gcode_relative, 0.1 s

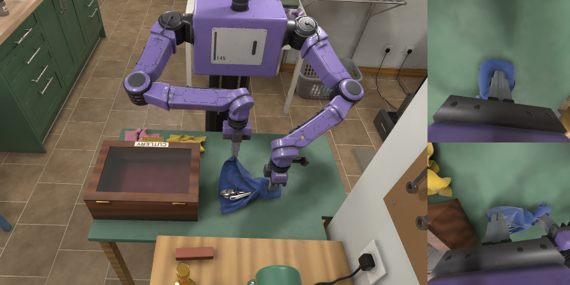R 437 -7 110, 17 0 -98, 0 100 0, 2. L 528 136 24, 1 0 -100, 100 -1 1, 0. Base. Camera 1150 -117 931, -68 3 -73, 0 100 4

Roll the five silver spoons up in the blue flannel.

T1 G91 G1 X0.0 Y0.0 Z0.0 A0.0 B0.0 C0.0 S0.0
T2 G91 G1 X-3.8 Y0.0 Z-0.2
